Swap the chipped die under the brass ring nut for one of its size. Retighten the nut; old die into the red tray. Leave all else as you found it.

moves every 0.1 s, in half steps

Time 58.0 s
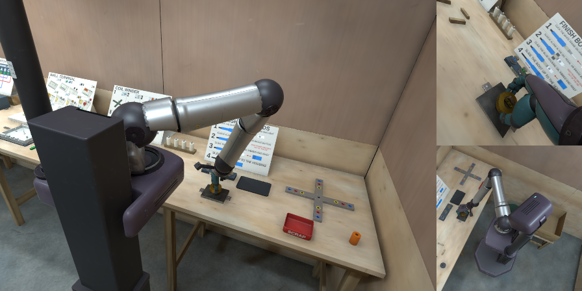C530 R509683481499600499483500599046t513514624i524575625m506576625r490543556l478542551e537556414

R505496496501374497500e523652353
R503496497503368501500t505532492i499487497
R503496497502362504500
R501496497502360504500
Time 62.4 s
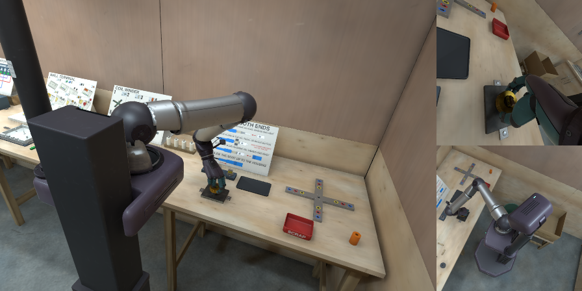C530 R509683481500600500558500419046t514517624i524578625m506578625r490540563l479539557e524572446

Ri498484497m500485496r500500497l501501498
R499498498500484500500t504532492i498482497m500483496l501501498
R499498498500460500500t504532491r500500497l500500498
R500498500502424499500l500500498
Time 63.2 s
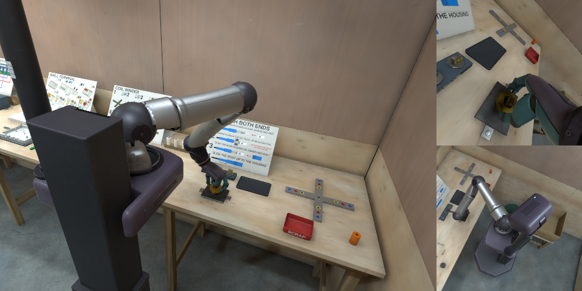C530 R510683481500600500598500481046t514516624i523576625m505577625r490540558l479540552e523563446

R499498498500358500500
R499498498502358499500t503532492i499484497m501486496e520446458
R500498500502358499500t503531492i499485497r500501499l500501499
R498498501503358501500e535464427
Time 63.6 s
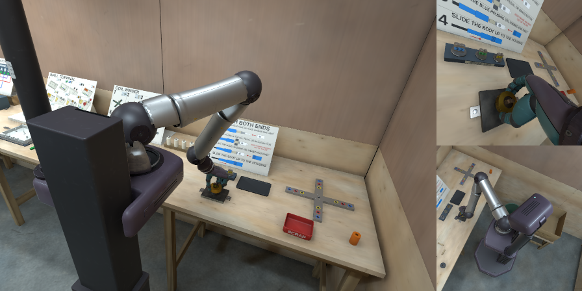C530 R510683481500600500580500560046t514516624i524576625m506576625r490541557l478541551e525554441

R497498499503358501500t503530492i499486497m500487496r500501499
R497496499503358501500e552494384
R497496497503360501500
R497498497502368499500r499501499
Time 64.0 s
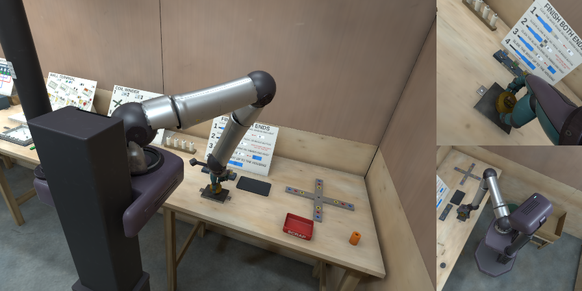C530 R509683481499600500509500600046t513515624i524575625m506576625r490542556l478542551e533551424

R500498496501378497500e554620306
R505496496501386497500t507532492
R505496498502382499500e512650382
R505496498501376502500
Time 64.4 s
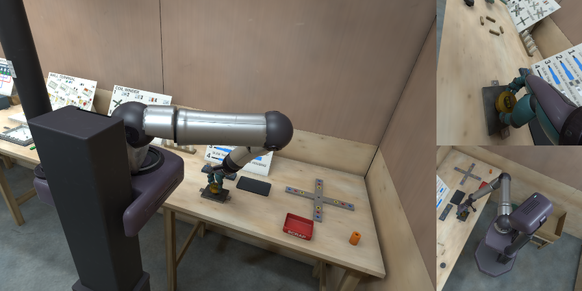C530 R509683481501600499442501582046t515516624i524576625m506576625r489543556l478542551e540572396

R501496497502366504500
R501496497501364502500t502531492i498483497m500485496
R499496498499380503500
R499496498498404501500t501526494i498486498m500487497e486516585
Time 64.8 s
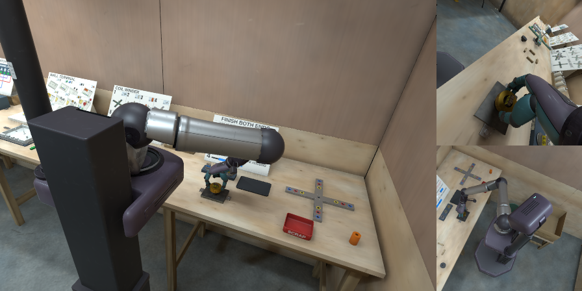C530 R510683481500600501402500519046t516517624i524578625m506577625r489543556l478542551e538583405

R499496498498440501500t500510499i499494499m500495499
Rt501499500i500501500m500501500
Rt501497500i500503500m500503500
Rt501495500i500504500m500504500
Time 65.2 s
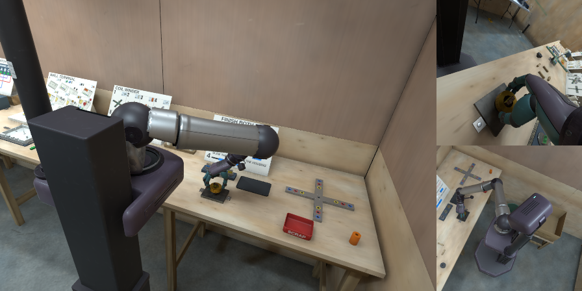C530 R510682481500600500400500492050t516515624i524580625m506580626r489543556l478542551e537584412

Rt500493500i500506500m500506500r500498503l500499501
Rt499495500r500498506l501498505
Rt499499500i499500500m500501500r500499504l500499504
R497498499500502500500t499501500i500498500m500498500r500501505l500499503
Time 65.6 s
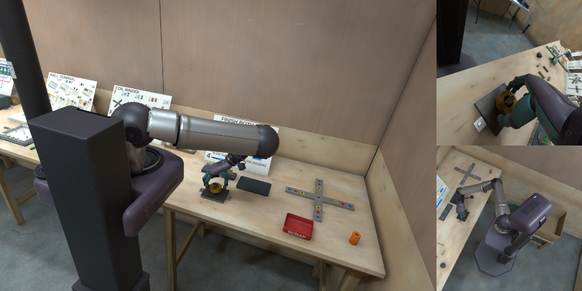C530 R510682481500600500400500492061t516509624i524585626m506585626r490541560l478540555e537584412

R497498499500520500500i500498500r500500505l501498503
R499500498500544500500l501498503
R499500498500580500500
R498500496500608500500r500500501l500500501
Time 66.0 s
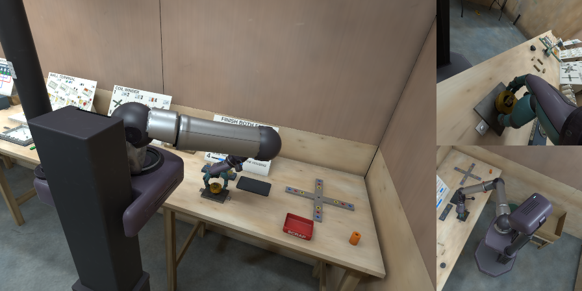C530 R510683481500600500401500514058t515510624i524583626m506583626r490541565l479538558e538584406

R497498497502626499500l500501501
R497498499502634499500
R496498500502630499500l501501501
R494498501501624502500
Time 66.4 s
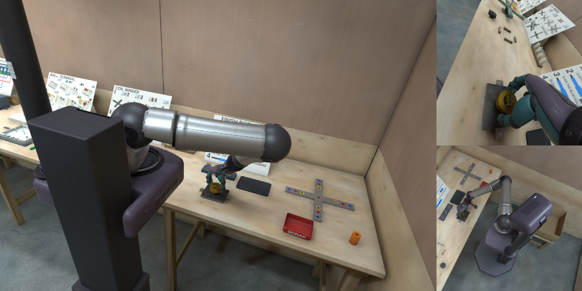C530 R510683481500600499437501577058t515510624i524583626m506583626r490541566l478539559e540574396

R492498502501618502500
R496496500503620501500e451366687
R503496501501624497500
R508496498500632496500e434450660
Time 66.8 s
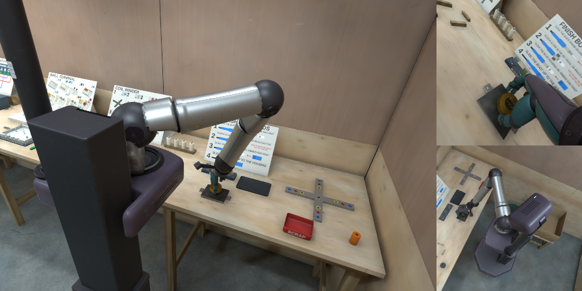C530 R508683481498600500502500600058t515510624i524583626m506583626r490541566l479539559e534552421

R507498497498634496500
R506500493497636497500
R501500493497636497500e452522592
R498500496497638497500
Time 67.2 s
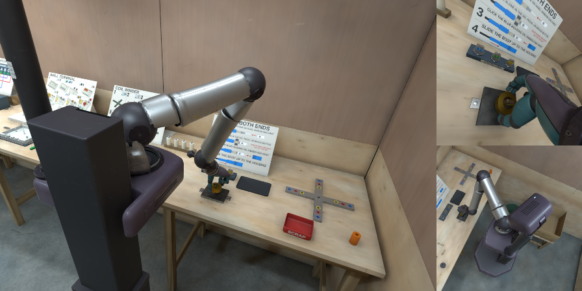C530 R510682481499600501572500569058t515510624i524583626m506583626r490541566l479539559e525551440

R496500495495638498500e469540558
R497500497496638500500
R497500497496636500500e488554527
R497500497498636501500
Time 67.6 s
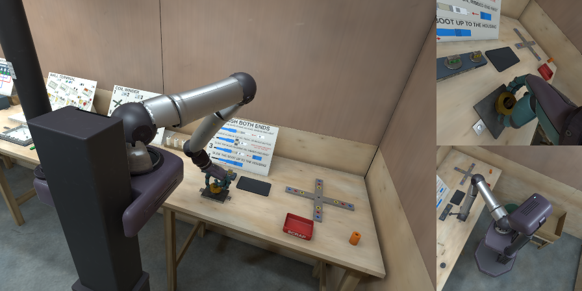C530 R510682481500600501600500496058t515510624i524583626m506583626r490541566l479539559e521558448

R495500498498632501500
R495500498498620501500
R496498500498600501500t500505500i500495500m500495500
R497498499498570501500
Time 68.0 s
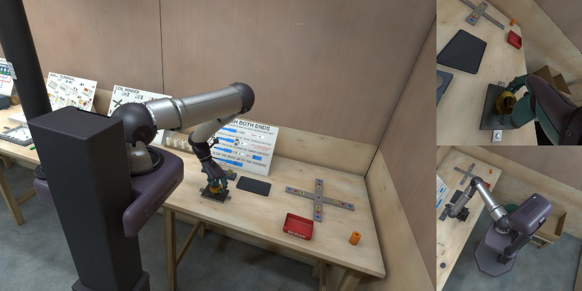C530 R510682481501600500573500432056t515511624i524582626m506582626r490541566l479539559e522566449

R497498499499544503500t500505500i500495500m500494500e507524492
Rt500504500i500496500m500499500
Rt500509499i499495499m500495498
R500500500500502500500t501521496i499490498m500489497r500500497l500500498
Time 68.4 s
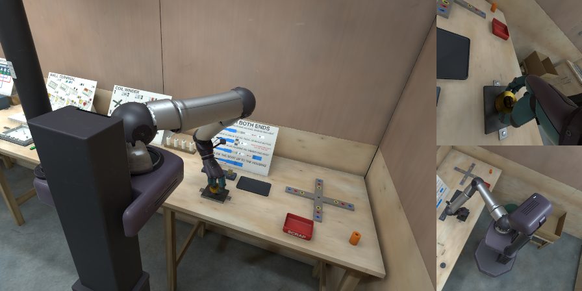C530 R510682481500600500558500419049t515515624i524578626m506579626r490541566l479539559e523569447

Rt503532492i498484497m500484495
Rt503529493i498485498m500485496r500500497l501500497
Rm500485496r500500497
Rt503524495i499486498m500486497l501501498
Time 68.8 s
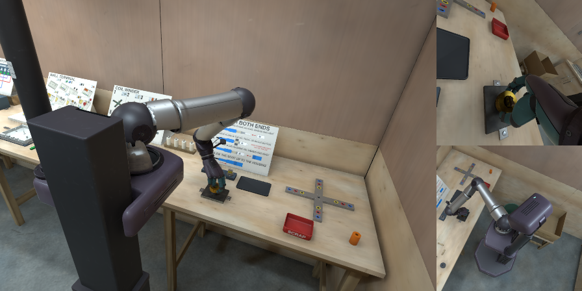C530 R509682481500600500558500418046t515517624i524577625m506578625r490541562l479539556e522569448

Rt503521496i499488498m500488497r500500497l500500498
Rt502517497i499490499m500490498l500500498
Rt502513498i499492499m500492498r500501497l500500498
Rt502511499i499494499m500493499l500501498
Rt502510499m500494499r500501497l500501498
Rr500501498
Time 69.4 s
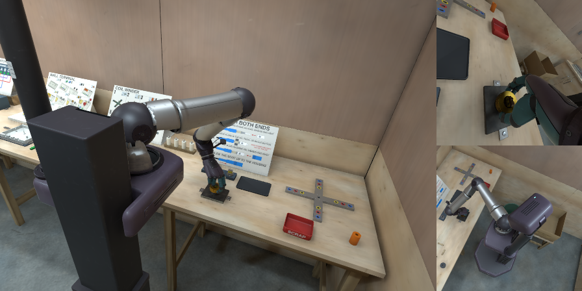C530 R510682481500600500558500418047t515515624i524578625m506578625r490541557l478541552e522569448

Rt502513498i499493499m500493498l500501499
R500500500502498499500t503516497i499491499m500491498r500501499
R500500500502480499500t503525495i499487498m500487497
R500498500500456500500t504529493i498484497m500485496
R501498502500420500500t504530493m500484496
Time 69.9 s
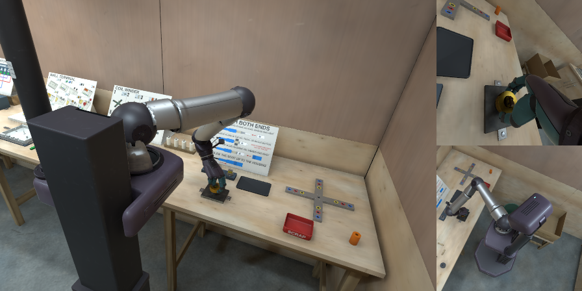C530 R510682481500600500565500424046t515516624i524577625m506577625r490542556l478541551e522568448

R501498502500390500500
R500498500502368499500i499484497m500485496e496446500
R500498500502360499500
R500498500502356499500
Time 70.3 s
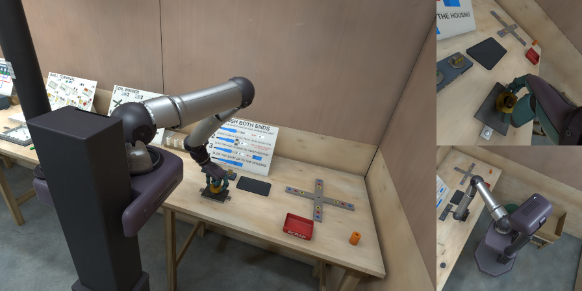C530 R510682481500600500598500483046t515516624i524576625m505576625r490542556l478541551e521560448

R500498500502356499500e510448473
R498496501502356499500
R498496501502356499500e532462439
R498496501502356499500
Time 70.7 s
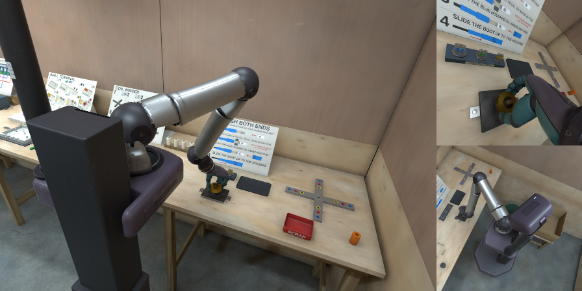C530 R510682481500600500579500561046t515515625i524575625m505575625r490542556l478541551e523551443

R497496499502356499500
R497496497502358499500i499487497m501488496e561500373
R497496497502360499500e575540327
R497496497502366499500
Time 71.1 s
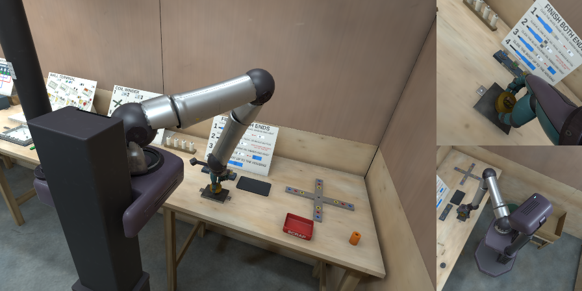C530 R509682481500600499509501600046t515514625i524575625m506575625r490542556l478541551e532550425

R502496495502374499500e558624295
R505496496502378499500
R505494496502376499500e512642396
R505494496503370501500
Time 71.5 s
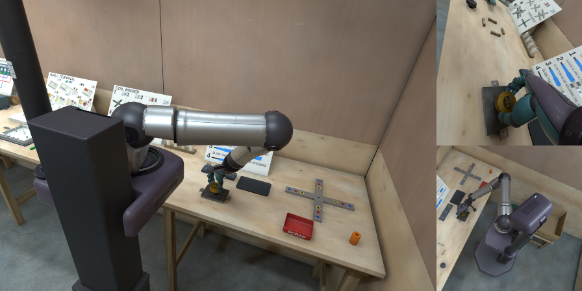C530 R509682481501600499440501580046t516515625i525576625m506576625r490542556l478541551e540572397

R503494497503364501500
R501496497502366504500
R501496497499384503500
R500496500499410503500t501529492i497484497m499485496
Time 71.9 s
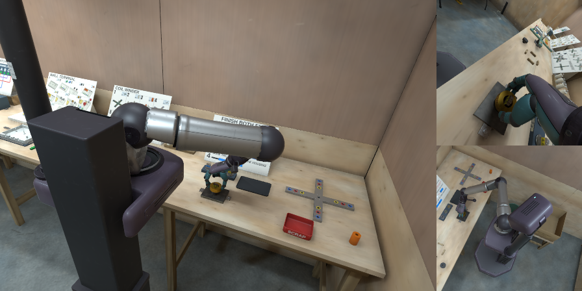C530 R510682481500600501401500516046t517517625i525578625m506577625r490542556l478541551e538582406

R499494498498446501500
R497492499
hold
hold
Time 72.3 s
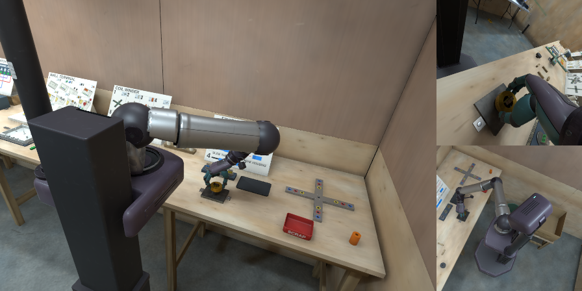C530 R510681481500600500400500492046t516517624i523577625m505577625r490542556l478541551e537582413

hold
hold
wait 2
R495498498
Re499508494
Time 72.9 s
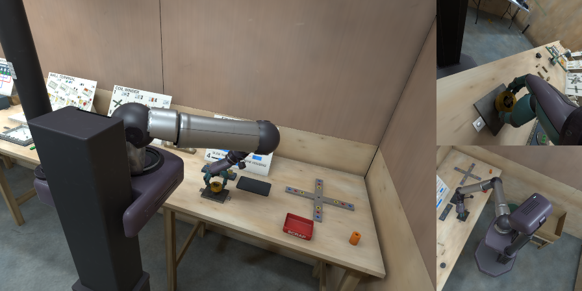C530 R510681481500600500400500492046t516517624i523577625m505577625r490542556l478541551e537582413

Rt500529492i499484497m501485496
hold
hold
R499496498
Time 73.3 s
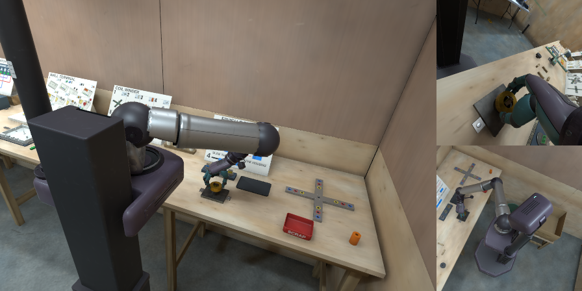C530 R509681481500600500400500493046t514516624i524577625m506577625r490542556l478541551e537583412

R499492498
R499484498
R497470499
R497456499
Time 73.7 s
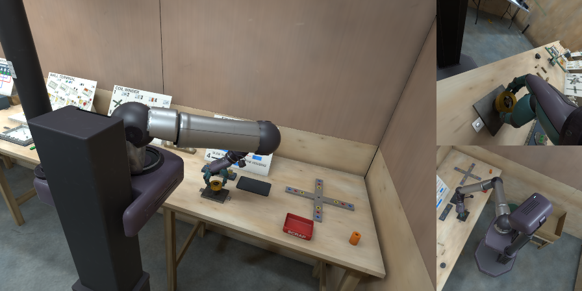C530 R509678481500600500400500492046t514516624i524577625m506577625r490542556l478541551e537581412

R494448501500504500500
R490446502500510500500
R478460506500524500500t503529493
R467476509500538500500
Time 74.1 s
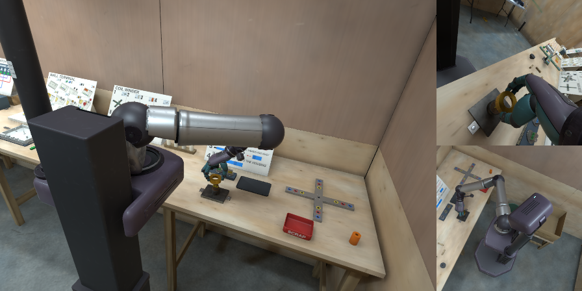C530 R508670482500600500400500501046t514516624i524577625m506577625r490542556l478541551e538575409

R451498514500552500500
R443510515500564500500
R436518518502570499500e504494474
R434522519502574499500t504530492
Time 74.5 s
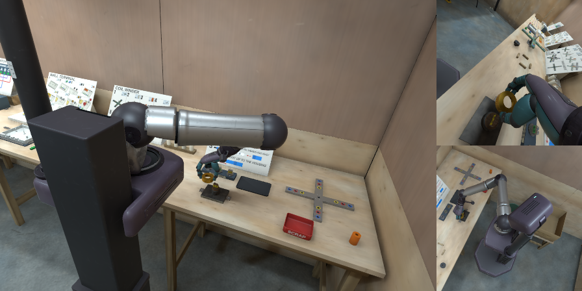C530 R498672484500600499407500536046t514516624i524577625m506577625r490542556l478541551e539573405

R432522520502576499500
R434524519500574500500
R431526518500572500500
R433528517501568502500
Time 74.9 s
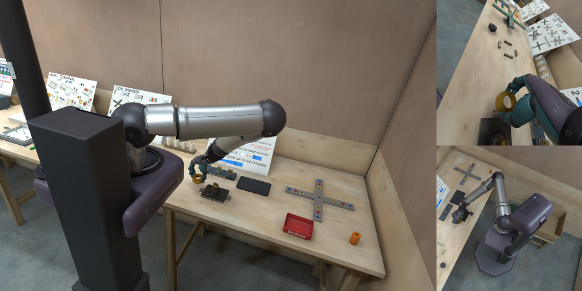C530 R487677488500600499431501572046t516516624i524577625m506577625r490542556l478541551e538566411

R439534517503556501500
R449540514502544499500
R463546510501526497500
R473548508501514497500
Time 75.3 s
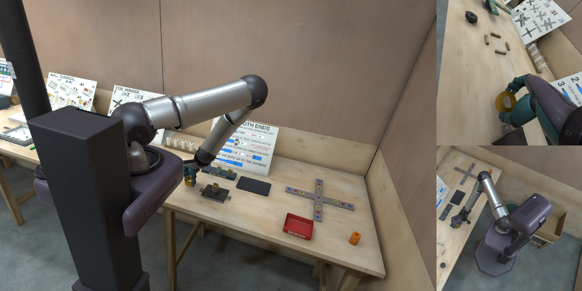C530 R479684491500600499450500587046t516516624i524577625m506577625r490542556l478541551e528556436

R482542504
R489532501
R494520501
R497512499t502523495i498488498m500489497
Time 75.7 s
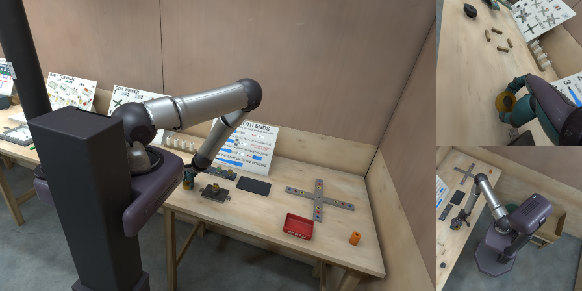C530 R477690491500600500451500587046t516516624i524577625m506577625r490542556l478541551e526560442

Rt501508499i499496499m500496499
Rt500499500i500501500m500501500
Rt500497500i500503500m500503500
Rt500496500i500505500m500505500
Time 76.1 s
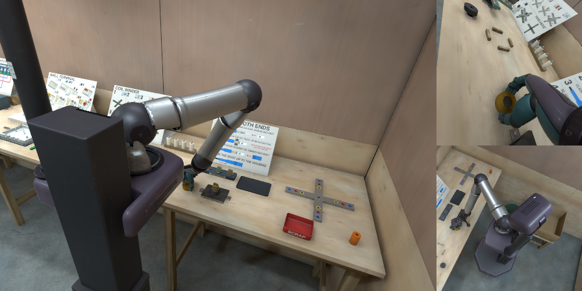C530 R477690491500600500451500587051t516513624i524579625m506579625r490542556l478541551e526561442

Rt500493500i500509500m500508500r500500503l500499501
Rt499495500i500504500m500505500r500499504l501498505
Rt499498500m500502500r500500505l500499504
Rr500500504l500499503
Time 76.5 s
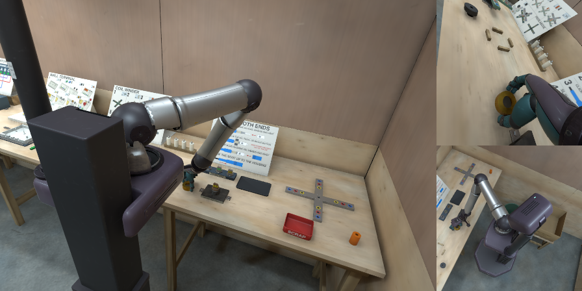C530 R477690491500600500451500587062t515508624i524585625m506585625r490542561l478540555e526561442

Rt500501500r500500503l500500502
hold
Rr500500502l501500502
hold
Rl500500502
Rr500499501
hold
Rr500499501
R501500497r500499501
hold
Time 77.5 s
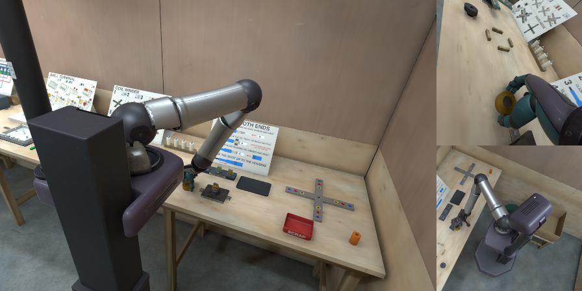C530 R477690491500600500451500587061t515509624i524584625m506585625r490541565l478540559e526561442

hold
hold
R500492500
R500484500
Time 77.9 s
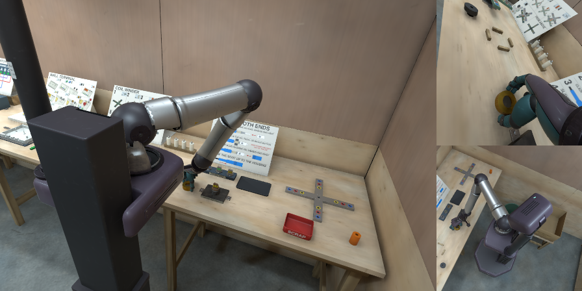C530 R477690491500600500451500587061t515509624i524584625m506585625r490540566l478540559e526561442

R499470498
R503458497501504497500
R512446492501512493500
R524440489502520486500
